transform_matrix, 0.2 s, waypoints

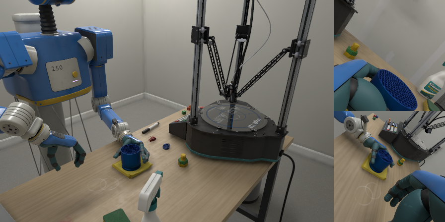R 516 -271 148, 0 0 -100, 39 92 0, 42, tips 15 18 124, 21 75 126, 4 76 125. L 551 -24 56, 47 -87 -15, -88 -48 -1, 96, tips 15 12 123, 21 -105 124, 4 -107 125. Base. Camera 1169 -613 644, -54 73 -41, 80 60 2
right matrix: -0.922 0.387 0.001 0.516 0.387 0.922 -0.001 -0.271 -0.001 0.000 -1.000 0.148; gripper: 0.042; thumb: 0.015 0.018 0.124; index: 0.021 0.075 0.126; middle: 0.004 0.076 0.125
left matrix: 0.065 -0.879 0.473 0.551 -0.133 -0.478 -0.868 -0.024 0.989 -0.006 -0.148 0.056; gripper: 0.096; thumb: 0.015 0.012 0.123; index: 0.021 -0.105 0.124; middle: 0.004 -0.107 0.125
base: 0.000 0.000 0.000

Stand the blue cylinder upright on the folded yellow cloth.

right matrix: -0.922 0.387 0.001 0.516 0.387 0.922 -0.002 -0.271 -0.002 -0.001 -1.000 0.148
left matrix: 0.065 -0.878 0.474 0.552 -0.133 -0.478 -0.868 -0.024 0.989 -0.006 -0.148 0.055; index: 0.021 -0.106 0.124
